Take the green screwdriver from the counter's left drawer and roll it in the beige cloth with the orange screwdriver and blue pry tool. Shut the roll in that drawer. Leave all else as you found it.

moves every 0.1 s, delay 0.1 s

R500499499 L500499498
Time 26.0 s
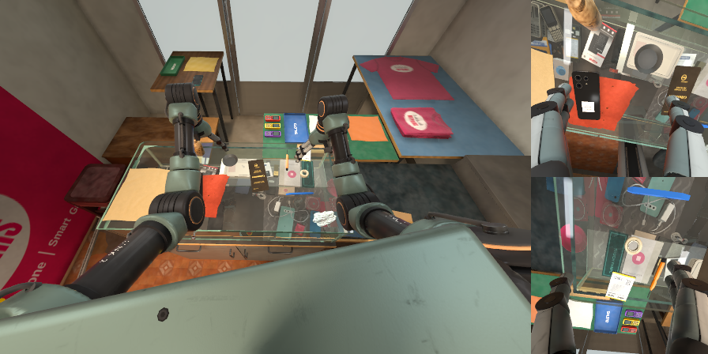C558 R553646372500600500402500481126t500425646i512574647m488574647e566614297 L444634367500600500598500519126t500575645i512426647m488426647e451600291

hold
hold
L499499499
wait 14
R497499499500501500500t500501500i500499500m500499500
R485503504500505500500t500509500i500491500m500491500
R471508510500509500500t500512500i500488500m500488500
R458511516500513500500t500511500i500489500m500489500
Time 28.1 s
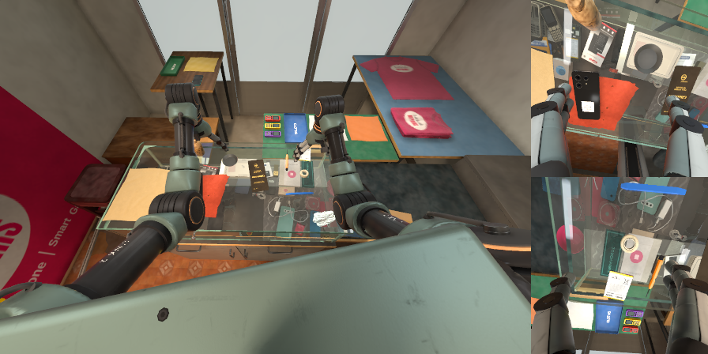C558 R549647373500600500401500486121t500430646i512568647m488568647e563614298 L444634367500600500598500519126t500575645i512426647m488426647e450600291

R451513518500515500500t500508499i500490499m500490499
R453512516500514500500t500507500i500489500m500489500
R463509511501512500500t500506500i500489500m500489500
R479504505501507500500t500506500i500488500m500488500
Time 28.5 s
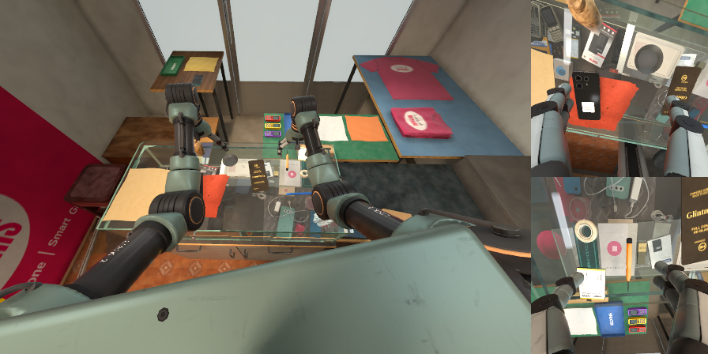C558 R533652380500600499400500504099t500440646i512556647m488556647e549609303 L444634367500600500598500519126t500575645i512426647m488426647e451600291

Rt500507500i500489497m500489497
Rt500508499i500489492m500489492
Rt500508499i500488486m500488486
R500500499t500509498i500488487m500488487
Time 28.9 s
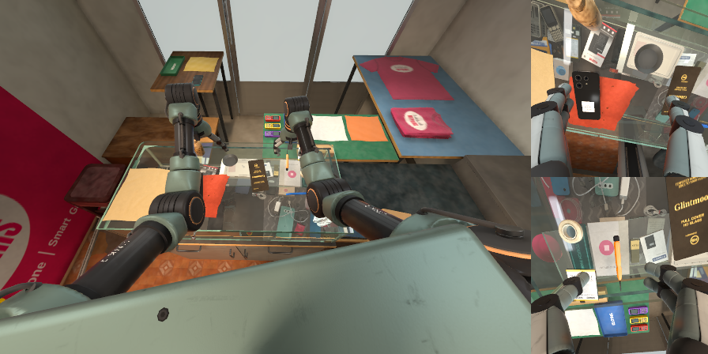C558 R528653381500600500401500510073t500450645i512540642m488540642e545608304 L444634367500600500598500519126t500575645i512426647m488426647e451600291

Rt500509494i500489491m500489491
Rt500509491i500489496m500489496
Rt500511487i500490499m500490499
Rt500511489i500494499m500494499
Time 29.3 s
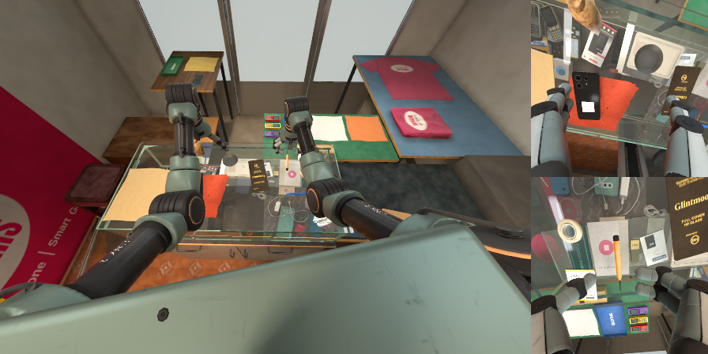C558 R528654381500600500400500510048t500461638i512526631m488526631e545607304 L444634367500600500598500519126t500575645i512426647m488426647e451600291

Rt500509493i500495500m500495500
Rt500507497
Rt500505500i500498500m500498500
Rt500505500
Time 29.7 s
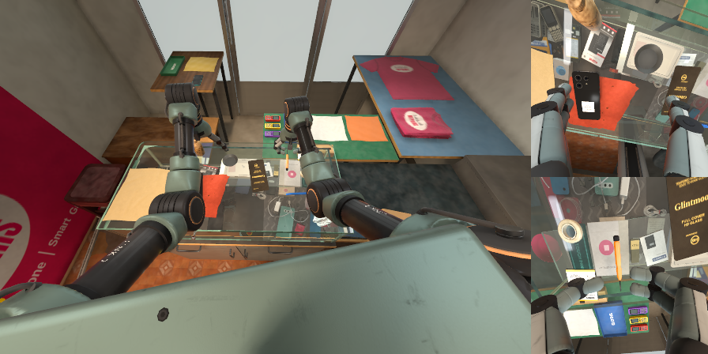C558 R528654381500600500400500510031t500472629i512520631m488520631e545608304 L444634367500600500598500519126t500575645i512426647m488426647e451600291

Rt500504500
R501501499t500505499i500497499m500497499
R501503499t500501500i500499500m500499500
R501504499t500503499i500498499m500498499
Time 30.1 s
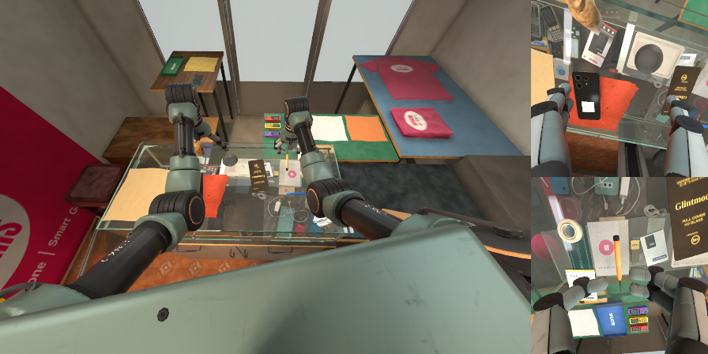C558 R528654381500600500400500510026t500477629i512520631m488520631e545608304 L444634367500600500598500519126t500575645i512426647m488426647e451600291

R501505498t500501500i500501500m500501500
R501506498500500501500
R500506499t500500501
R500505499
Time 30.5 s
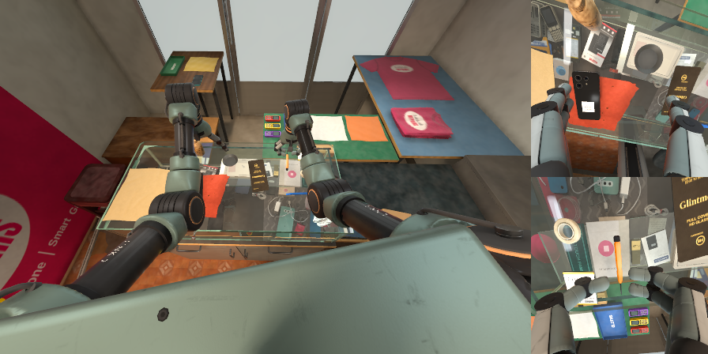C558 R528657381499600500400499510023t500479629i512519630m488519630e545608304 L444634367500600500598500519126t500575645i512426647m488426647e451600291

R500505499
R501506499
R501506499501500501500
R501505499
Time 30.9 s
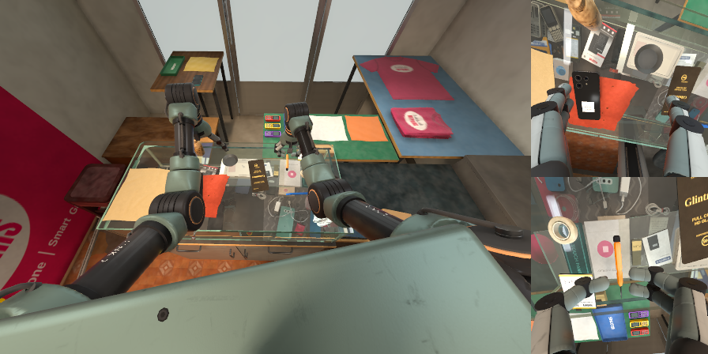C558 R528660382499600500400499510024t500479630i512519630m488519630e546608304 L444634367500600500598500519126t500575645i512426647m488426647e451600291

R501505498
R501505499
R500506499500500501500
R500507499
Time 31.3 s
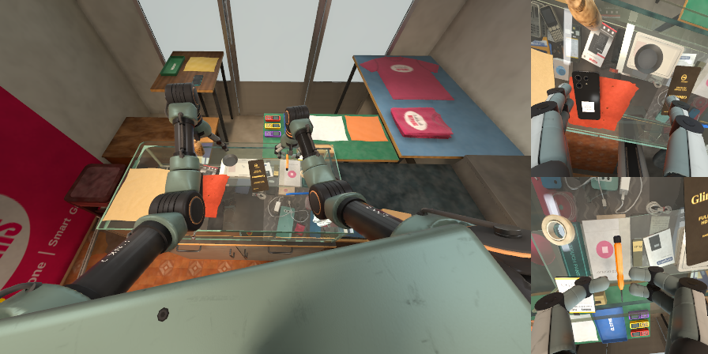C558 R528663382498600500401498510024t500479630i512519630m488519630e546609303 L444634367500600500598500519126t500575645i512426647m488426647e451600291

R501508499
R500510498
R500511498
R500511498
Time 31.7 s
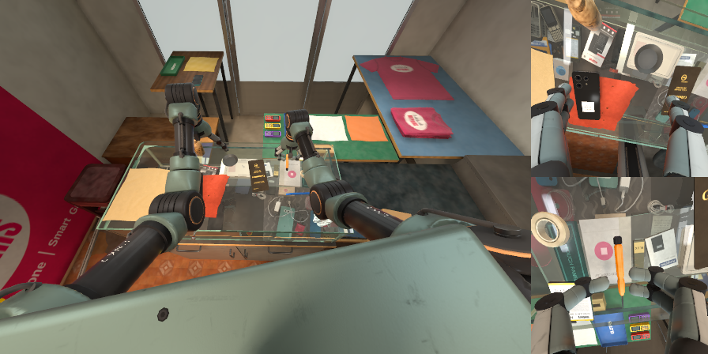C558 R528667382497600500401497510024t500479630i512519630m488519630e547609303 L444634367500600500598500519126t500575645i512426647m488426647e451600291

R500508499
R500504499
hold
hold
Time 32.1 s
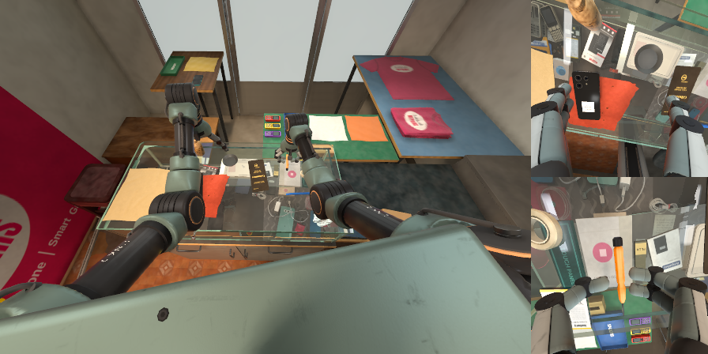C558 R529670382497600500401497510024t500479630i512519630m488519630e547609303 L444634367500600500598500519126t500575645i512426647m488426647e451600291

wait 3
R499497498
R499497497
hold
hold
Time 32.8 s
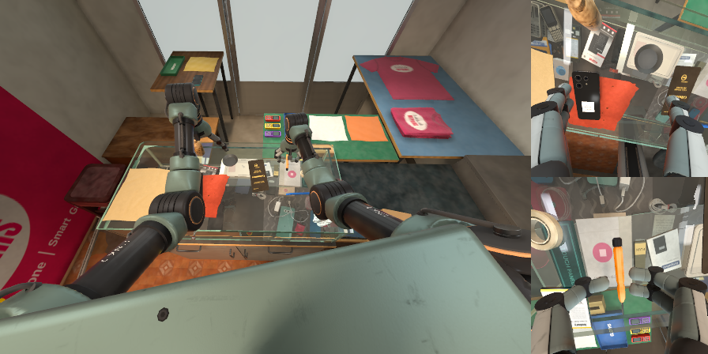C558 R528670381497600500401497510024t500479630i512519630m488519630e547609303 L444634367500600500598500519126t500575645i512426647m488426647e451600291

hold
R500500499
R500502499
R500503499
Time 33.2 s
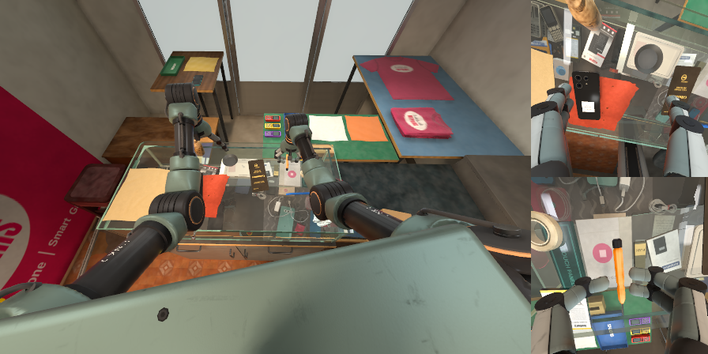C558 R528670381497600500401497510024t500479630i512519630m488519630e547609303 L444634367500600500598500519126t500575645i512426647m488426647e451600291

R501504499
R501504499
R500499498
hold
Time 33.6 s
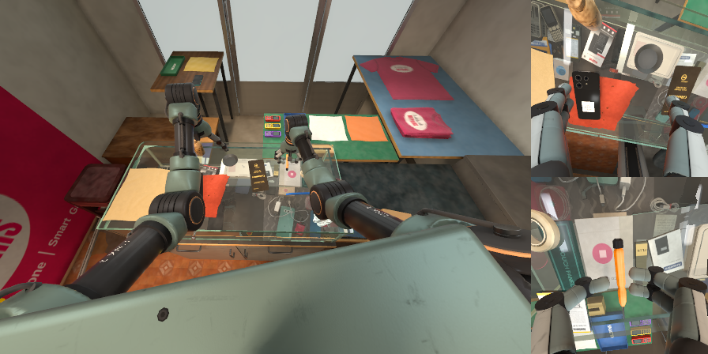C558 R529672382497600501401497510023t500479629i512519630m488519630e547609303 L444634367500600500598500519126t500575645i512426647m488426647e451600291

hold
hold
hold
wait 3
R500500499t500502500i500499500m500499500
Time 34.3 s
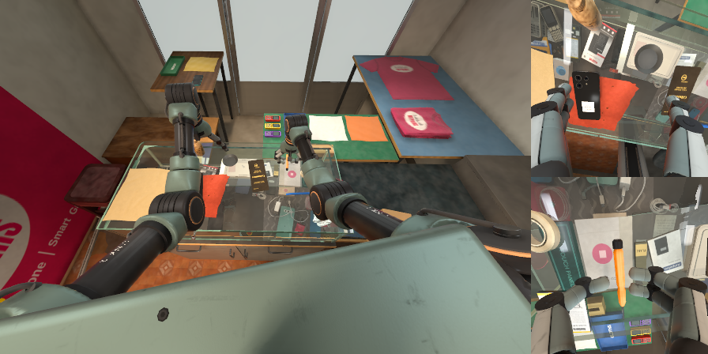C558 R528671381497600500401497510023t500479629i512519630m488519630e547609303 L444634367500600500598500519126t500575645i512426647m488426647e451600291

Rt500505500i500495500m500495500
hold
Rt500504500
Rt500503500i500495500m500495500
hold
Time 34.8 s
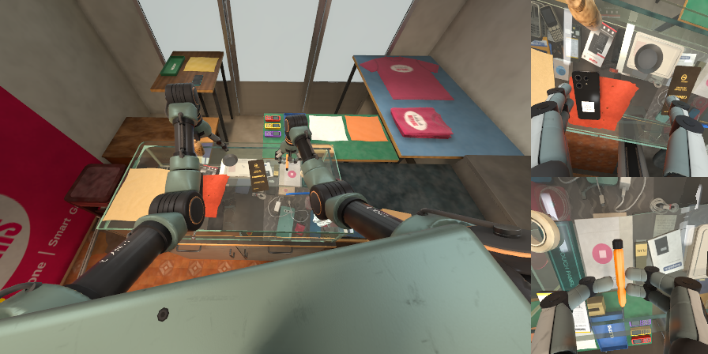C558 R528672382497600500401497510014t500484629i512515630m488515630e547609303 L444634367500600500598500519126t500575645i512426647m488426647e451600291

Rt500502500i500495500m500495500
Rt500503501i500495500m500495500
R500500498t500498501i500500501m500495500
Rt500500499i500500499m500500499
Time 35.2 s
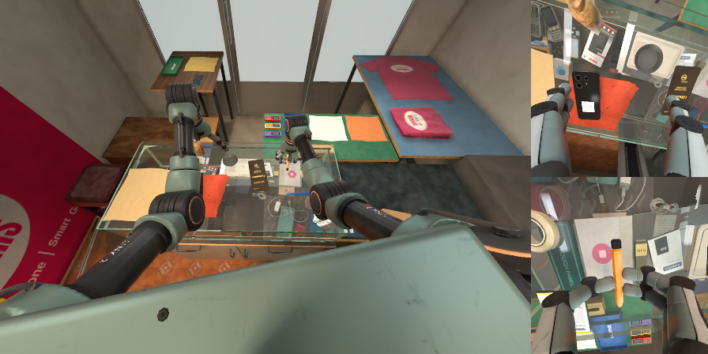C558 R528672382497600500401497510007t500486629i512511631m488510631e547609303 L444634367500600500598500519126t500575645i512426647m488426647e451600291

R500501498t500502498i500498498m500499498
Rt500504498i500497498m500499498
R500501499
Rt500504499i500497499m500497499
hold
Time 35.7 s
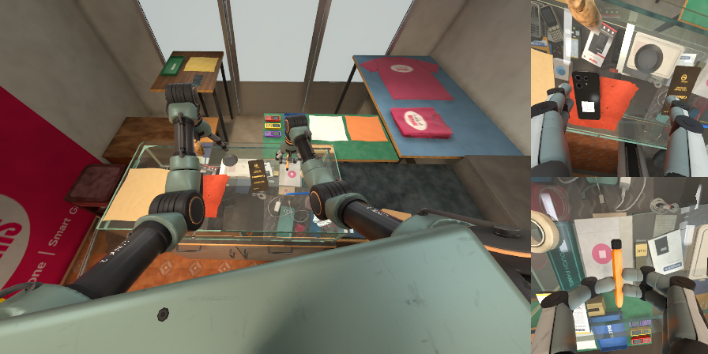C558 R528672382497600500401497510007t500486628i512510630m488510630e547609303 L444634367500600500598500519126t500575645i512426647m488426647e451600291

hold
R500498499
R500495499
R500489499
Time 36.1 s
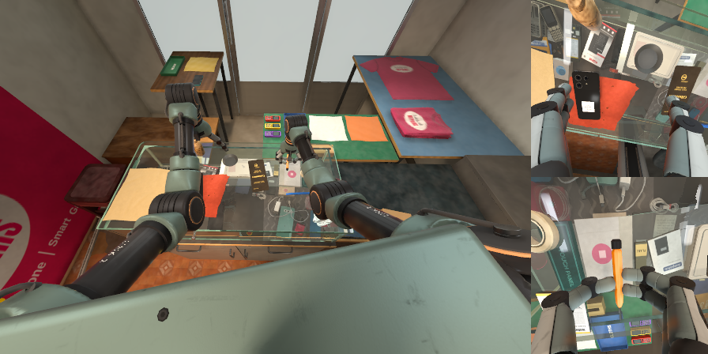C558 R528672382497600500401497510007t500486628i512510630m488510630e547609303 L444634367500600500598500519126t500575645i512426647m488426647e451600291

R500481498
R500473498
R500469498
R500469499
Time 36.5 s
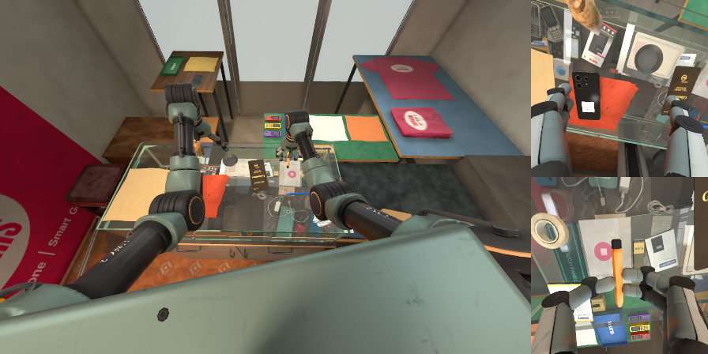C558 R528667381497600500401497510007t500486629i512510630m488510630e547609302 L444634367500600500598500519126t500575645i512426647m488426647e451600291

R500474499
R500484499
hold
hold
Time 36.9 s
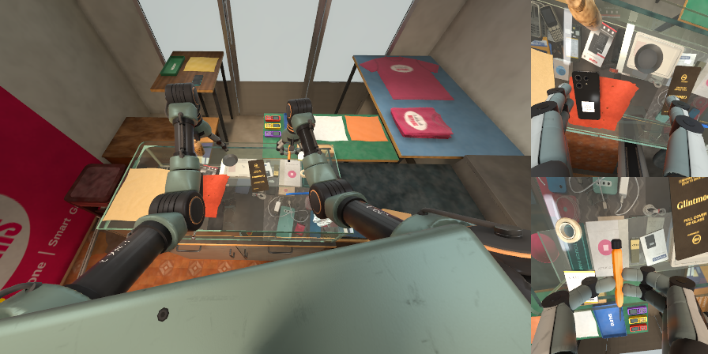C558 R528655381497600501401497510007t500486629i512510630m488510630e547608303 L444634367500600500598500519126t500575645i512426647m488426647e451600291

hold
hold
R496499499500492500500
R492499500501484500500
R488499501502477501500
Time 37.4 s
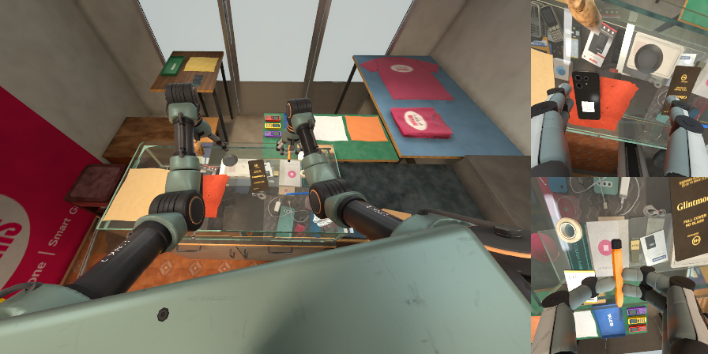C558 R528655381497600500400497506007t500486629i512510630m488510630e546608304 L444634367500600500598500519126t500575645i512426647m488426647e451600291

R486500500502474501500
R484500500503471501500
R484499500503471501500
R484499500502471501500
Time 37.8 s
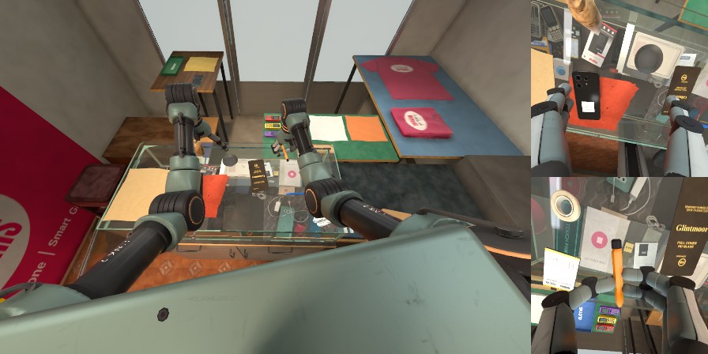C558 R523655382496600501403496474007t500486629i512510630m488510630e543607304 L444634367500600500598500519126t500575645i512426647m488426647e451600291

R483500500502470501500
R484501500503470501500
R485501500503471501500
R484501500503470501500
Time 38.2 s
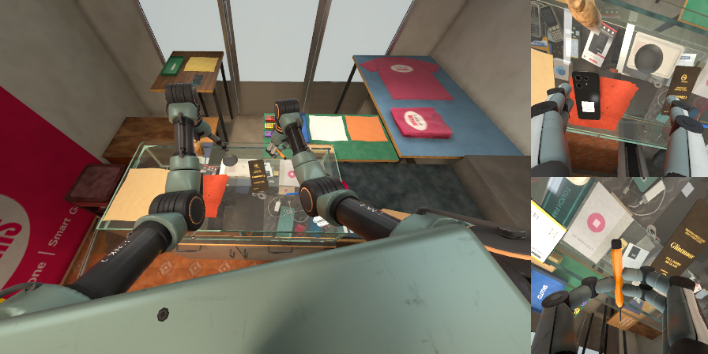C558 R515656383493600503427497432007t500486629i512510630m488510630e540606304 L444634367500600500598500519126t500575645i512426647m488426647e451600291

R485501499503471501500
R487502498503475501500
R489501499502481501500
R494501498501489501500
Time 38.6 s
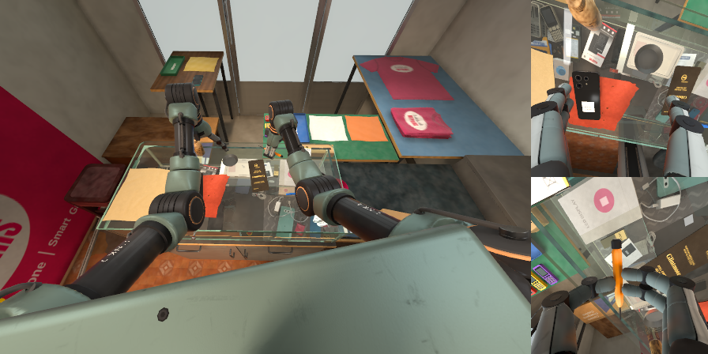C558 R509657383491600503459499409007t500486629i512510630m488510630e537605304 L444634367500600500598500519126t500575645i512426647m488426647e451600291

hold
R501499498
hold
hold
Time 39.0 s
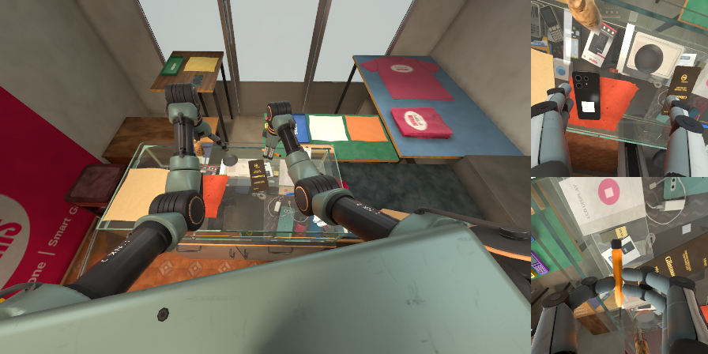C558 R507657383490599503469500405007t500486629i512510630m488510630e536604304 L444634367500600500598500519126t500575645i512426647m488426647e451600291

R500499499
B500502501
B499509504
B498519507
R497498497500500499500 B496528511
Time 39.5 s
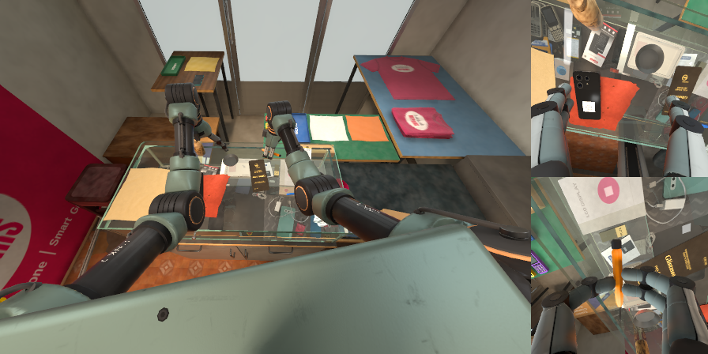C558 R507658383489599503468499405007t500486629i512510630m488510630e535604304 L444634366500600500598501519126t500575645i512426647m488426647e449600290

B495537515
B494546519
B493554522
B492559524
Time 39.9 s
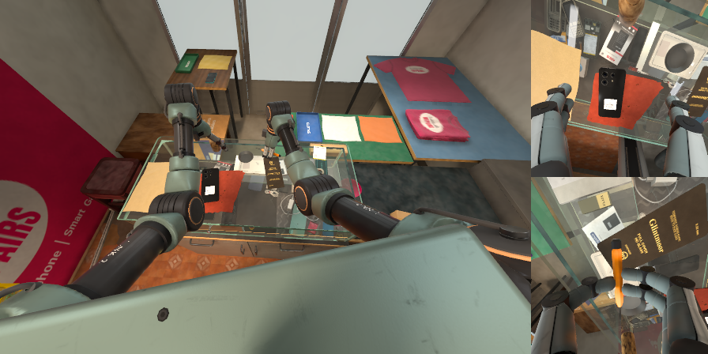C558 R506657383490599503469499405007t500486629i512510630m488510630e534604304 L443634366500600500598501519126t500575645i512426647m488426647e449600290

B491564526
B490568528
B490568528
R499498498 B490569529
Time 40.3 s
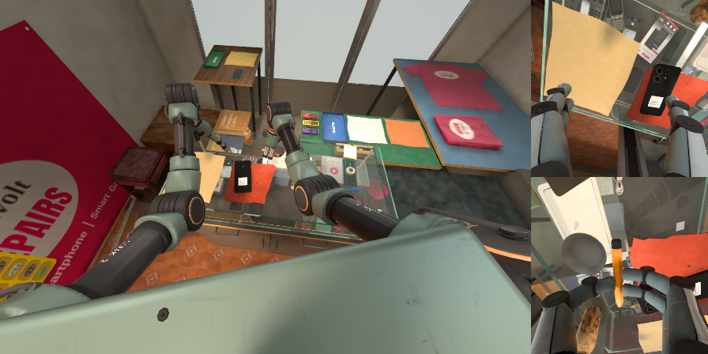C558 R507657383490599503468500405007t500486629i512510630m488510630e536604304 L444634366500600500598500519126t500575645i512426647m488426647e451600290

B490570529
B491566528
B491561526
B492557524
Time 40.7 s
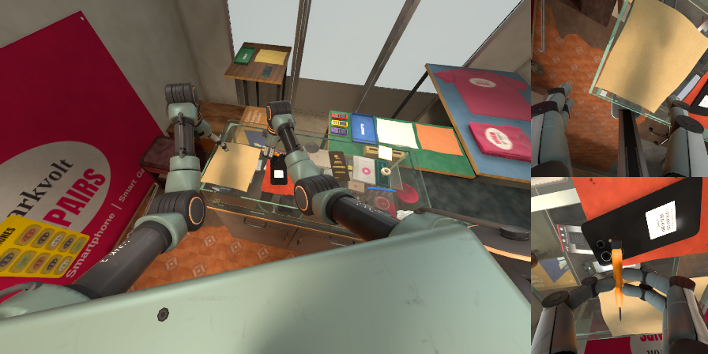C558 R508657383490599503468500405007t500486629i512510630m488510630e532604304 L444634366500600500598500519126t500575645i512426647m488426647e447600289

B493551521
B495544518
B495536515
B497527511
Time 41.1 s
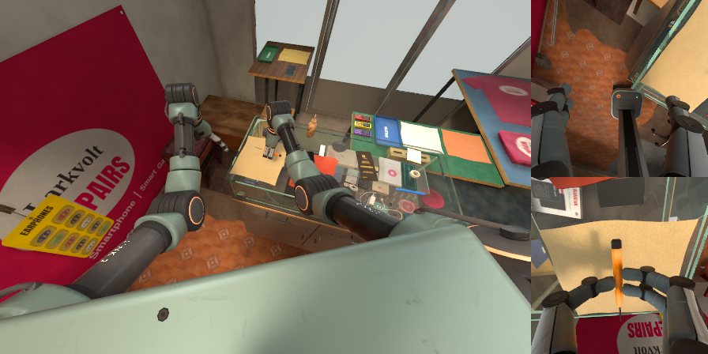C558 R508657383490599503468500405007t500486629i512510630m488510630e537604305 L445634367500600500598500519126t500575645i512426647m488426647e452600291

B498517507
hold
hold
hold
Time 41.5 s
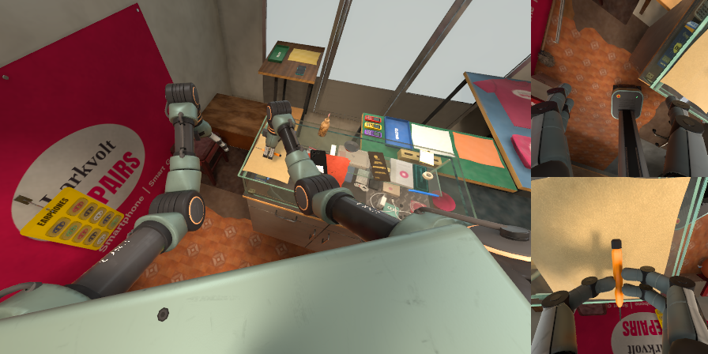C558 R508657383491600503468500405007t500486629i512510630m488510630e538604305 L445634367500600500598500519126t500575645i512426647m488426647e453600291

hold
hold
hold
R501507496499500497500
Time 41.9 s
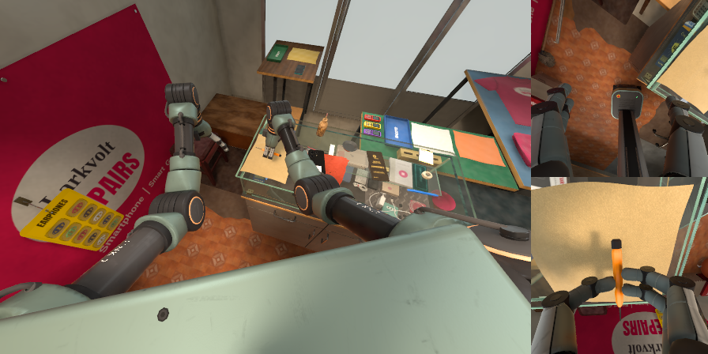C558 R507657383490599503468500405007t500486629i512510630m488510630e535604304 L444634367500600500598500519126t500575645i512426647m488426647e450600290

R506516496499499494500
R509521496498499493500
R508522497498499494500
R506519497499499496500
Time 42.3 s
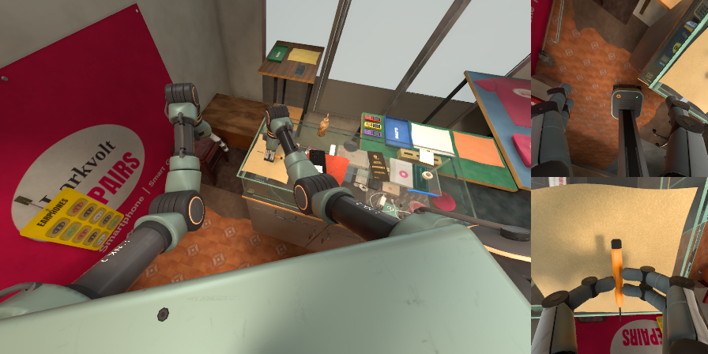C558 R510663382497600501469500405007t500486629i512510630m488510630e536603305 L444634367500600500598500519126t500575645i512426647m488426647e451600291

R502514498i500497499m500498499
R500509498t500501500i500499500m500499500
R500504498t500499500i500501500m500501500
R500501498t500498500i500502500m500502500
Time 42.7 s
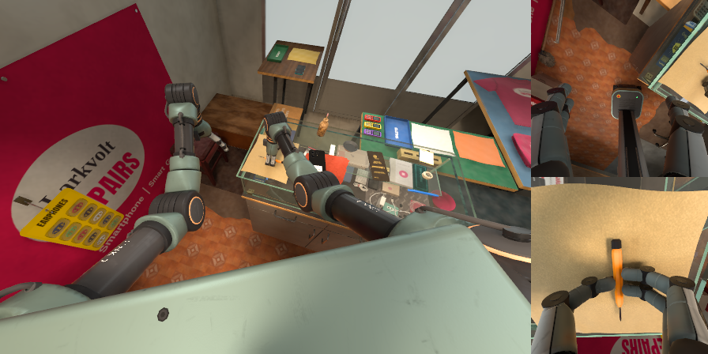C558 R511670382500600500470500405007t500486629i512510630m488510630e536602306 L444634367500600500598500519126t500575645i512426647m488426647e451600291

Rt500496500i500504500m500504500
R501497499
R501494499t500498500i500504500m500504500
R500488498
